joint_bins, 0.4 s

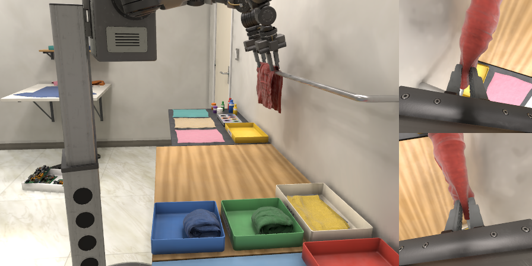R joints 105 -5 -113 64 -66 8 84, 662 1 420, 31 5 -95, 93 -23 29, 13. L joints 105 16 -117 65 -60 15 40, 706 178 418, 25 -12 -96, -93 23 -27, 16. Torso joints 941. Base. Camera -106 -1198 537, 33 90 -28, 94 -34 1

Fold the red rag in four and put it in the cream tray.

130 129 130 132 126 127 130 17 130 130 129 133 127 126 130 17 128 128 128 128
